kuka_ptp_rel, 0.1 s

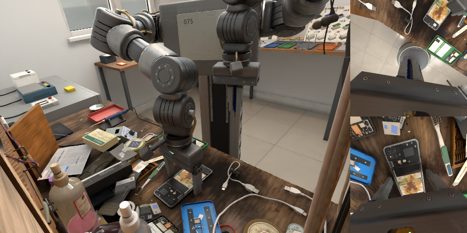R joints 97 -10 -117 71 -65 16 17, 539 34 13, 0 0 -100, -41 -91 0, 88. L joints 121 20 -109 136 -64 15 20, 370 140 157, 0 0 -100, -9 -100 0, 8. Torso joints 624. Base. Camera 912 215 425, -80 -39 -47, -38 92 -11

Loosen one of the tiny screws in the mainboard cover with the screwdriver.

L: GRIP(0.2)
